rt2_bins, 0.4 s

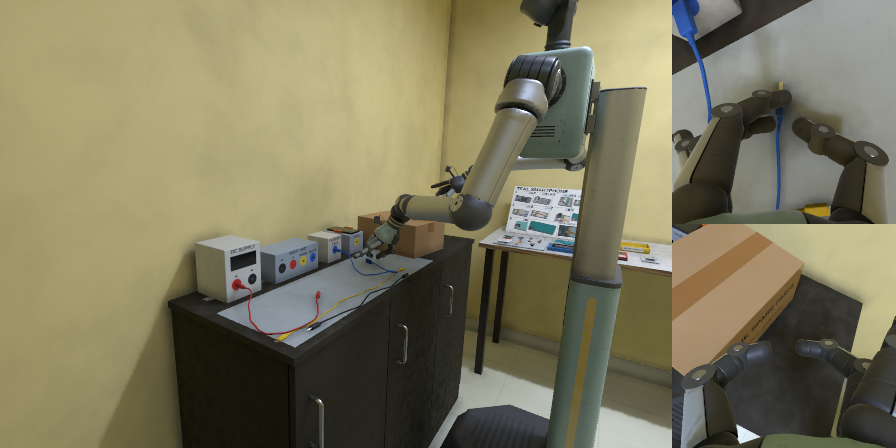R 493 -303 1062, 75 25 -61, 46 -86 21, 21, tips 0 -20 129, 23 102 129, 0 18 131, -23 103 129. L 544 154 884, 48 7 -88, -37 -89 -27, 14, tips 0 17 129, 23 -2 143, 0 -15 131, -23 -101 131. Base. Camera -95 1273 1270, 58 -79 -20, -81 -59 1

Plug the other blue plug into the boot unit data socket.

0 128 128 128 128 128 128 211 128 128 128 128 128 128 128 128 128 128 128 128 128 128 126 128 128 128 226 128 128 128 128 128 128 128 128 128 128 128 128 128 128 128
